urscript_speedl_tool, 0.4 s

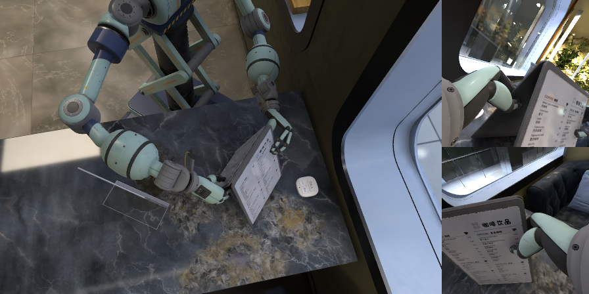R 15 1040 356, 39 74 54, 66 19 -73, 0, tips 15 40 123, 21 54 124, 4 56 126, -13 61 121. L 167 1038 464, -35 30 -89, -85 29 43, 0, tips 15 -35 124, 23 -49 125, 5 -51 124, -13 -51 122. Camera 1998, 0 91 41, 100 0 0

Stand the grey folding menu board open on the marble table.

speedl(in_tool([0.093, -0.022, -0.016, 0.15, -0.04, -0.08]), a=5) # right
rq_move(255) # right
set_thumb([0.000, 0.000, 0.000]) # right
set_index([0.000, 0.000, 0.000]) # right
set_middle([0.000, 0.000, 0.000]) # right
set_ring([0.000, -0.003, -0.002]) # right
speedl(in_tool([0.048, -0.023, -0.089, 0.17, -0.04, 0.00]), a=5) # left
rq_move(255) # left
set_thumb([0.000, 0.000, 0.000]) # left
set_index([0.000, 0.000, 0.000]) # left
set_middle([-0.001, -0.003, 0.000]) # left
set_ring([0.000, 0.000, 0.000]) # left
